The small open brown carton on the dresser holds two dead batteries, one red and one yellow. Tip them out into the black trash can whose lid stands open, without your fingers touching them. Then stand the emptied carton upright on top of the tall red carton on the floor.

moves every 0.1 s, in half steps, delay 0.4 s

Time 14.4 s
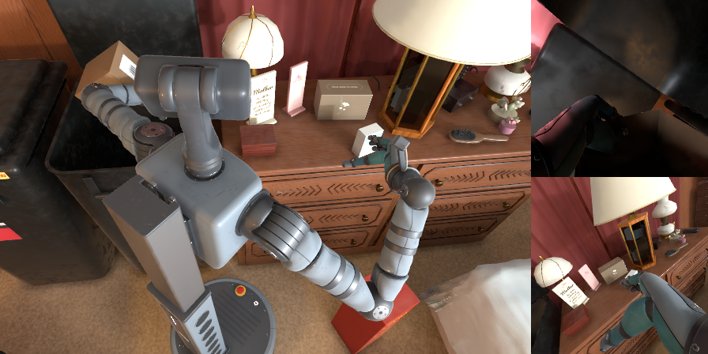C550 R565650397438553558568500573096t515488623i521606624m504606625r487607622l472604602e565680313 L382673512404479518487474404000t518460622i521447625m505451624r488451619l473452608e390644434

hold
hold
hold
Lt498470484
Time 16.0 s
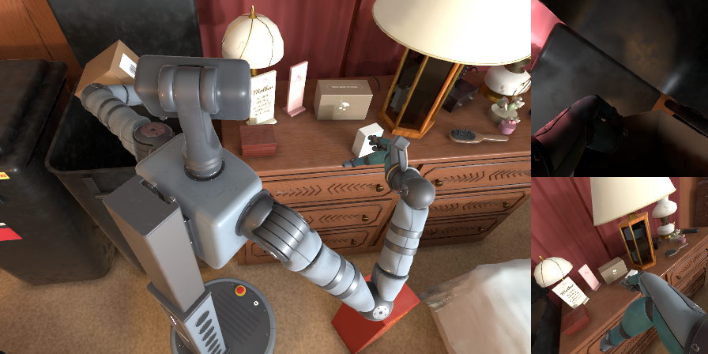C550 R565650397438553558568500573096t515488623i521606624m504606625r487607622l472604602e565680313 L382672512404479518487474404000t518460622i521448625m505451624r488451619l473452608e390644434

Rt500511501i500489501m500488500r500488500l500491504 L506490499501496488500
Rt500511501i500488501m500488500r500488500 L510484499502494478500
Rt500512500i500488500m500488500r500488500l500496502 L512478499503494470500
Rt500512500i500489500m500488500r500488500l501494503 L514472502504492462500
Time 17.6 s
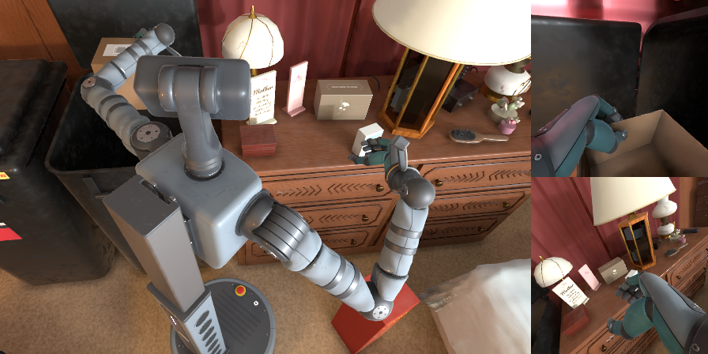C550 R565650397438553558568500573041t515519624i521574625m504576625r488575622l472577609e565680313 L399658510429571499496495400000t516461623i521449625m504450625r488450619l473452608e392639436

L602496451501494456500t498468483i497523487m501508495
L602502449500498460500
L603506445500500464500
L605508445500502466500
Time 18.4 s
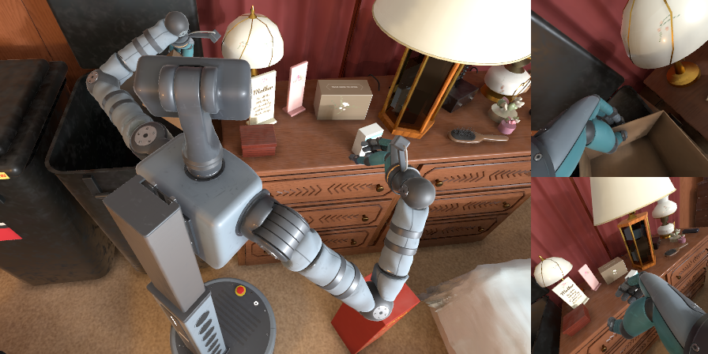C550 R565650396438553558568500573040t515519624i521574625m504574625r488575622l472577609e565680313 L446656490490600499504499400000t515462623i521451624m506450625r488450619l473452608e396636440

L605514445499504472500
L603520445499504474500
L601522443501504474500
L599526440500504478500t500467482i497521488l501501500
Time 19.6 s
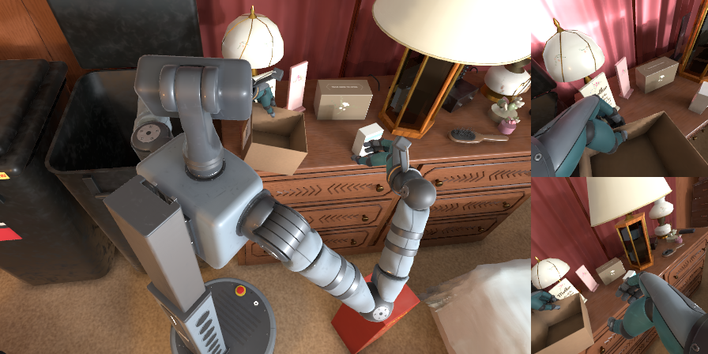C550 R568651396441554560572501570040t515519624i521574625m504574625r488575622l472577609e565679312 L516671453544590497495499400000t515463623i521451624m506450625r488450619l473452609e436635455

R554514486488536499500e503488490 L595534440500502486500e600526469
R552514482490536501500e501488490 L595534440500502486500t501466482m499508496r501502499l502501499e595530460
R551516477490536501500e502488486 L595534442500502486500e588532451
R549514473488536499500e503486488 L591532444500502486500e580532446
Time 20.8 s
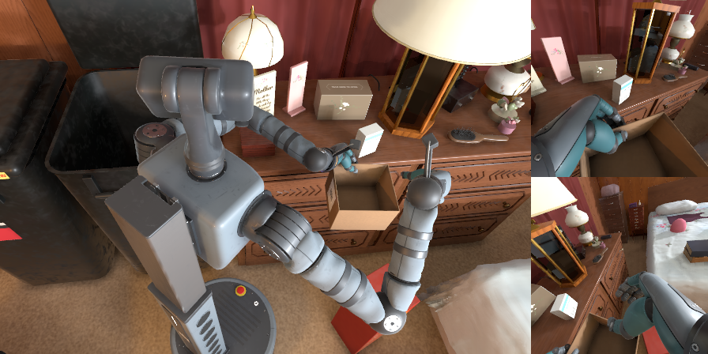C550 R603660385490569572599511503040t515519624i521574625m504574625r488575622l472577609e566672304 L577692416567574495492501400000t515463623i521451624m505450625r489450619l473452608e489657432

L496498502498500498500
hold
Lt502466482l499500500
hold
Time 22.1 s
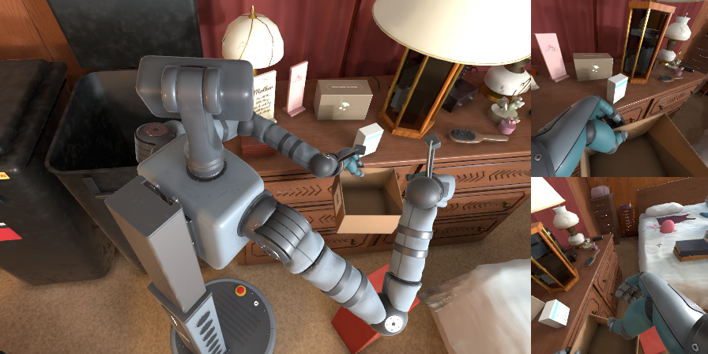C550 R604661384493570571599511499040t515519624i521574625m504574625r488575622l472577609e566672304 L579693416568573495492501400000t515463623i521451624m505450625r488450619l473451608e489658431

R495554506506500499500
R495564506508500499500
R495568508508500497500
R495568508508500497500e450550501
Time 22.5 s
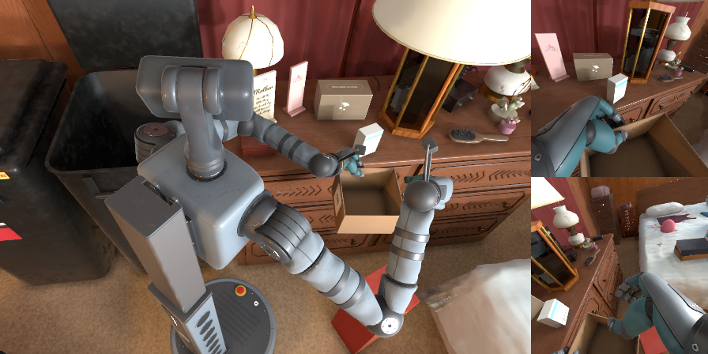C550 R604666385493569572599510499040t515519624i521574625m504574625r488575622l472577609e563676303 L579693416568573495492501400000t515463623i521451624m505450625r488450619l473451608e489658431

R495566508508500499500e451544503
R495560508506500499500e458534501 Lt503466482
R495552508504500498500t500503500i500498500m500498500r500497500l500497500e468524502
R497540508t500504500m500499500e477518506
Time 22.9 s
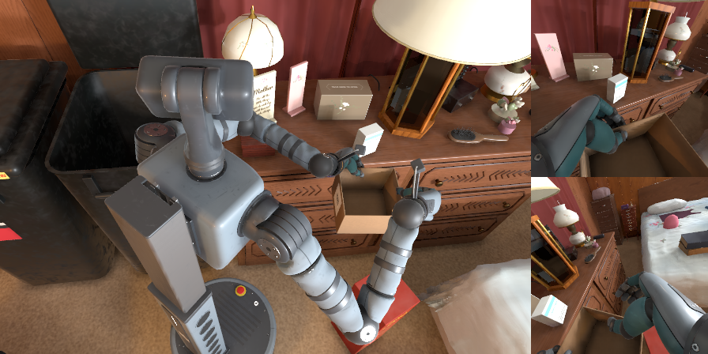C550 R604680387494564577600509501040t515519624i521574625m504574625r488575622l472577609e553687303 L579693416568573495492501400000t515463623i521451624m505450625r488450619l473451608e489658431

R497530508t501513498i500494499m500497500r500495500l500495500
R495522508t500503500i500496500m500496500l500496500
R498514504i500500501m500500501
Rt500510498i500494499m500497500
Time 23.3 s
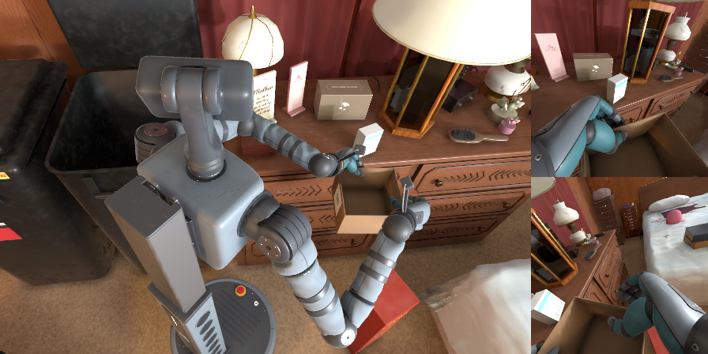C550 R604692389494561579600508501036t515521624i521573625m504573625r488572622l472575609e545693303 L579693416568573495492501400000t515463623i521451624m505450625r488450619l473451608e489658431

R496500500t500499500i500499500m500498500
Rt500505499i500496499m500497499r500495500l500495500
Rt500496501i500500501m500498500r500497500l500498500
R498498500t500501501i500497500m500496500r500495500l500495500
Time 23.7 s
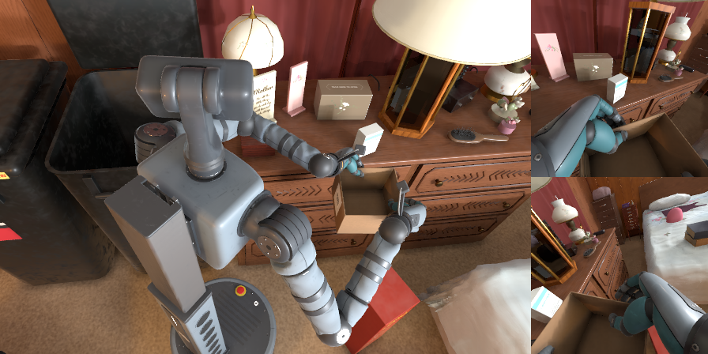C550 R604696390494561579600508501026t515528624i521569625m504570625r488569622l472571609e543694303 L579693416568573495492501400000t515463623i521451624m505450625r488450619l473451608e489658431

Ri500497500r500495500l500495500
Rt500502501i500495500m500496500r500495500l500495500
Rt500503500m500496500r500494500l500495500
Rt500504500i500496500m500496500r500494500l500495500
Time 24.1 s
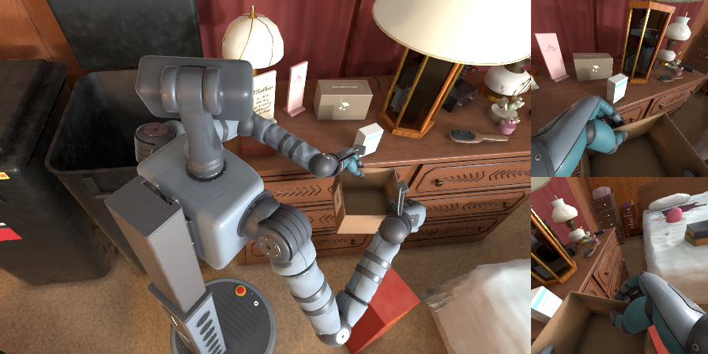C550 R603696390494561579600508501022t515529624i521566625m504566625r488565622l472568609e543694304 L579693416568573495492501400000t515463623i521451624m505450625r488450619l473451608e489658431

Rt500505500i500495500m500496500r500494500l501495500
Ri500495500m500496500r500494500l501495500 Lt504466482i497519489r500503498l501501500
Rt499504500i500495500m500496500r500495500l500495500
Rt499505500i500495500m500496500r500499499l500496500
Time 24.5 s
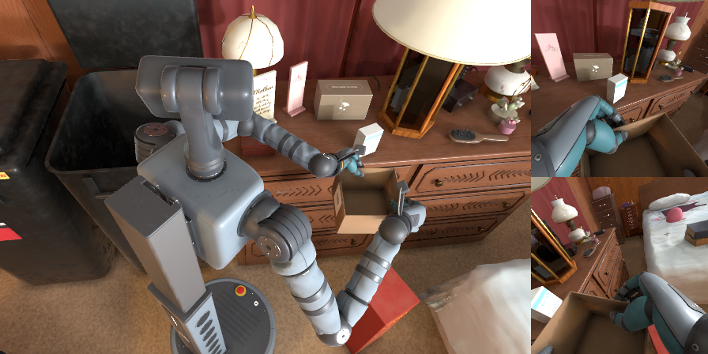C550 R603696390494561579600508501013t515532624i521560625m504561625r488558622l472560609e543694304 L579693416568573495492501400000t515463623i521451624m505450625r488450619l473451608e489658431

Rt500501500i500495500m500495500
Ri500496500m500495500
Rt500505499i500498499m500499500 L496498500500500500500
Rt502522492i499490496m500497498r500498499l500499500
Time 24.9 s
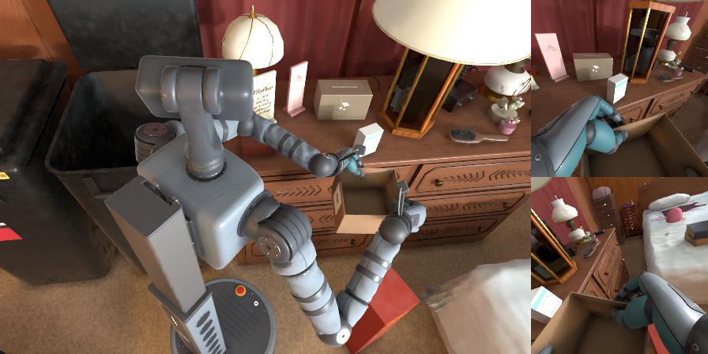C550 R603696390494561579600508501004t515536625i521554626m504556625r487554622l472554609e544694304 L579693416568573495492501400000t516463623i522451624m505450624r488450618l474451608e489658431

Rt504536482i498483491m500493495r501496498l500498499
Rt506541475i498478488m501490494r501494498l501497499 L498498500t502474488i498515492m500505497r500501500l499500500
Rt506540476 Lt501490497i499505498m500502499
Lt500501500i501500500m500499500r500499500l500499500
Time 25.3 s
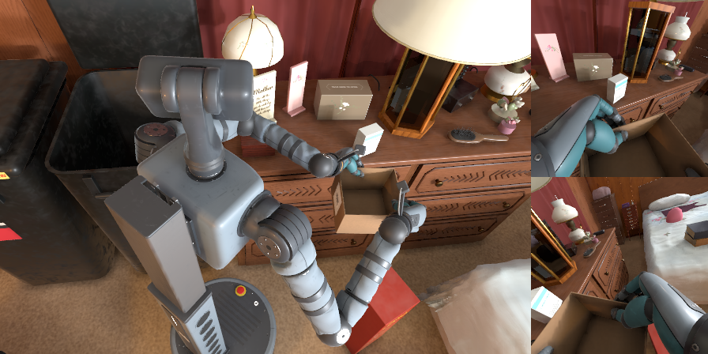C550 R603696390494561579600508501000t515538625i521551625m504553625r487554621l472554609e543694303 L579693416568573495492501400000t516463623i522451624m505450624r488450618l474451608e489658431

R498498500502500500500 Lt500501500i501499500m500499500l500499500
Ri498478488 Lt500501500i500498500m500498500r500498500l500498500
Lt500502499m500497500r500497500l500497500
Lt500505500i500493500m500492500r500493501l500492500
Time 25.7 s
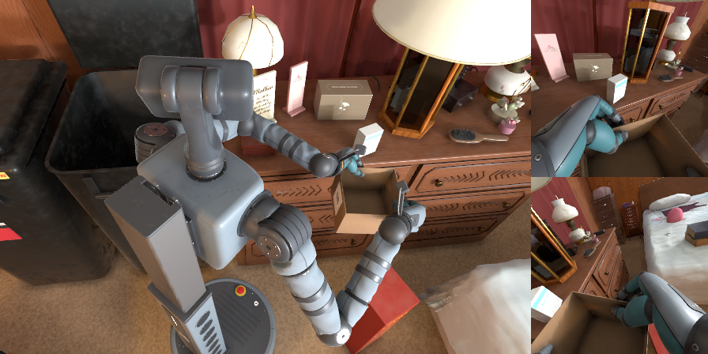C550 R603696390494562578600508501000t515540624i521551625m505553624r488553621l473553609e543694303 L579692416568573495492501400000t516464624i521450624m504449625r488450619l473451608e489658431

Lt499510500i500484500m500486500r500489502l500487501
Lt499512501i500480500m500485501r500484502l499481501
Lt499508501i500487501m500489501
Ri498476487r501495498 Li500496501r500492501l499491500
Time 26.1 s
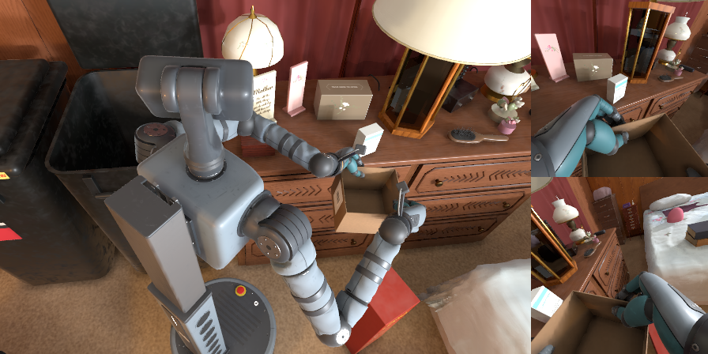C550 R603696390494561579600508501000t515540624i521552625m505553624r488553621l473552609e543694303 L579692416568573495492501400006t516467623i522446625m504445624r488446619l474447608e489658431

hold
hold
Ll500499500
L496496500t500501500i499498500m500498500r500498500l500498500
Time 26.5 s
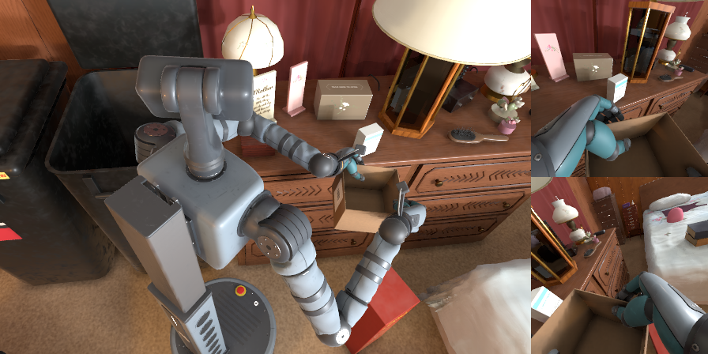C550 R603696390494561579600508501000t515540624i521552625m505553624r488552621l473551609e543694303 L579693416568573495492501400034t515478625i522428625m504429625r488430621l473428609e489658431

L494486499t500502500i499497500m500497500r500497500l500497500
L492472499l500497500
L488454503
R498498498 L481442508500498500500
R501504492500502500500 L470446519500494500500
R508514485498504500500 L463464530500492500500e481482524
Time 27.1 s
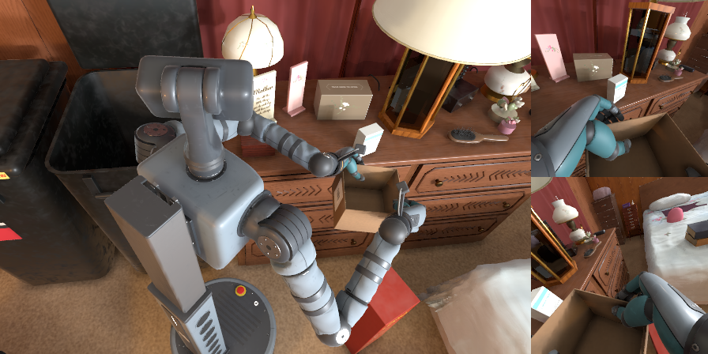C550 R603696390494561579600508501000t515540624i521552625m505552624r488552621l473551609e543694303 L579691416568573495492501400038t515479625i521427626m504427626r488426622l473424609e489657431

R517526476498508502500 L460490538500490500500e475490527
R524536466498512502500 L459512542500488502500
R533550455496514502500 L468518535500488502500
R538560446496516502500 L478514522500492500500
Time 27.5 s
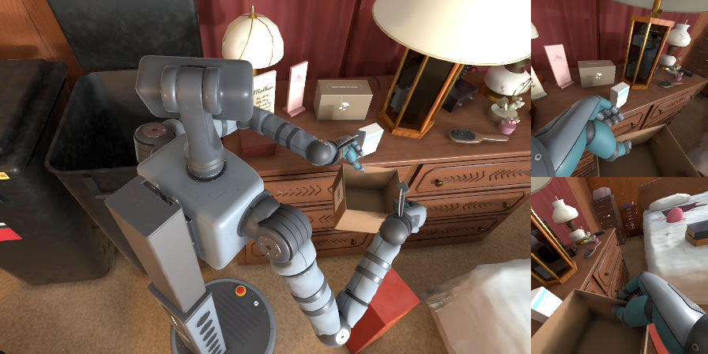C550 R604697389495561579600508500000t515540624i521552625m505552624r488552621l473551609e542694303 L574680419568573497495501400039t515480625i521426626m504426626r488426622l473423609e486652436

R543566440496520502500 L489508511
R543566438496522502500 L494502503
R543568438496520504500e487508507
R541568436496520504500
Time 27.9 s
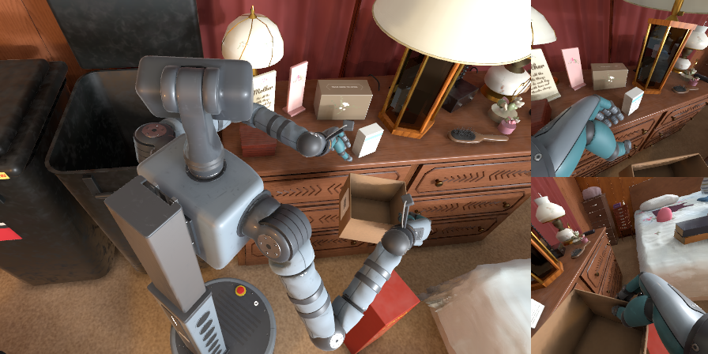C550 R611706381501563577599509491000t515540624i521552625m505552624r488552621l473551609e538695300 L567682427568574502503501400039t515480625i521426626m504426626r488426622l473423609e481654440

R541568438494522501500
R541568438494522501500
R541566440496520502500
R539562442496520502500
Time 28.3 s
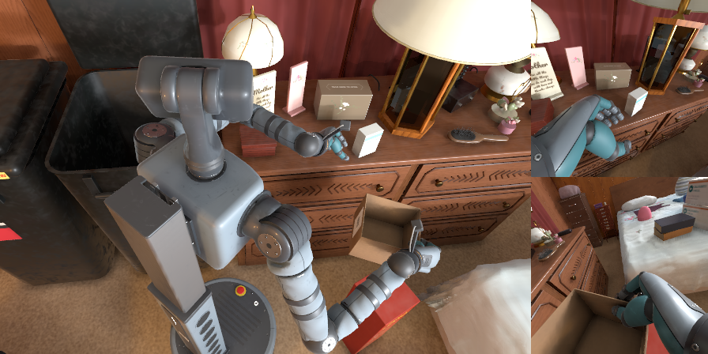C550 R622722367511566575597510476000t515540624i521552625m505552624r488552621l473551609e535697301 L566682428568574503504501400039t515480625i521426626m504426626r488426622l473423609e481654440

R531552451496518502500
R524542462496514502500
R517528474498510502500
R510518483498506502500
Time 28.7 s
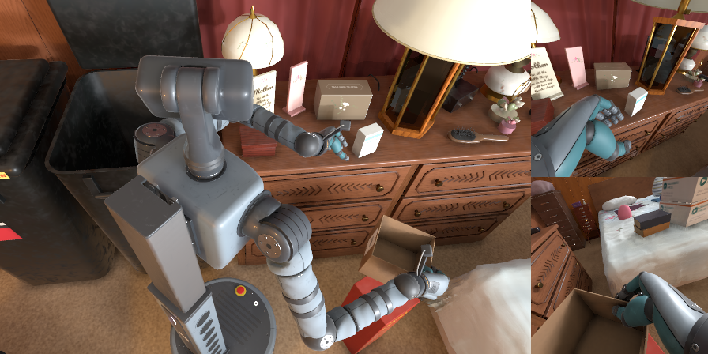C550 R632737353522569569592510461000t515540624i521552625m505552624r488552621l473551609e537697303 L566682428568574503504501400039t515480625i521426626m504426626r488426622l473423609e481654440

R505506492
hold
hold
hold
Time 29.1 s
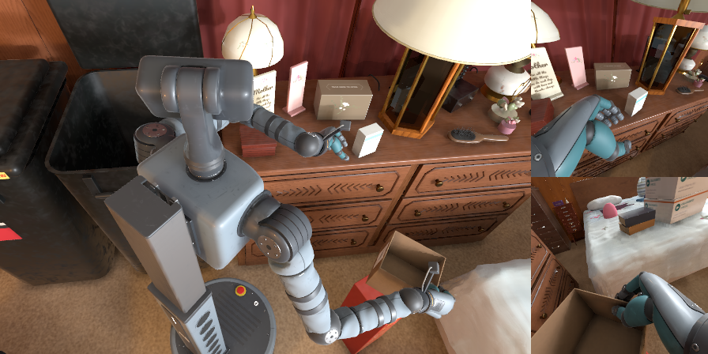C550 R637746345527570566587511453000t516540624i521552625m505552624r488552621l473551609e539697306 L566682428568574503504501400039t515480625i521426626m504426626r488426622l473423609e481654440

Rt505538478m499492496r500495497l501499500
hold
R498496500
hold
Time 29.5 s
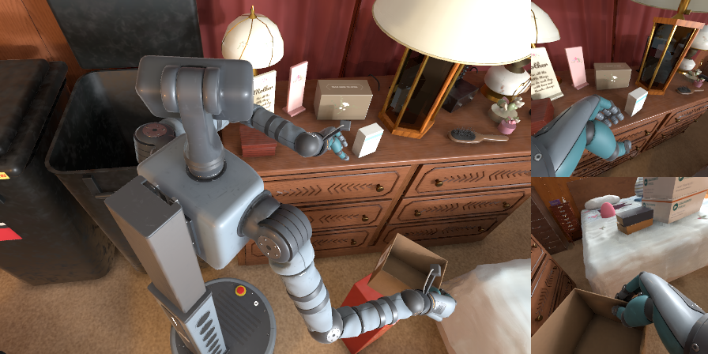C550 R638747345527571565587510452000t516540624i521552625m505552624r488552621l473551609e540697306 L566682428568574503504501400039t515480625i521426626m504426626r488426622l473423609e481654440

hold
R498500500e501508508 L498502500
R498512500e501520508 L498514500e502514498
R498530502e504532504 L496530500e502530498
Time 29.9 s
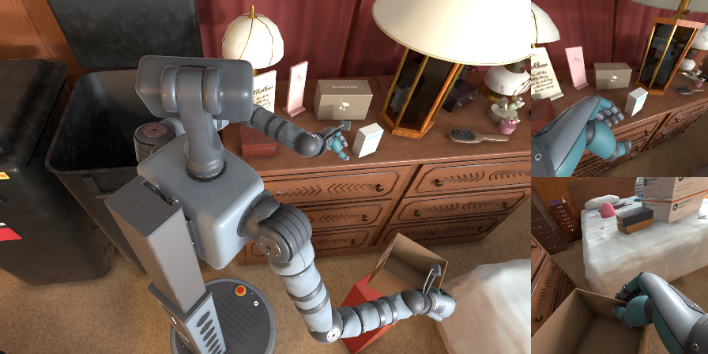C550 R638747345527571565587510452000t515540624i521552625m503552624r487551620l474550609e540697306 L566682428568574503504501400039t515480625i521426626m504426626r488426622l473423609e481654440

R498544500e504540502 L496544500e502542498
R498552500e506542505 L498554500e502550498
R498546500e504542502 L498550500e502548496
R498542500e502542502 L496544500e502546498
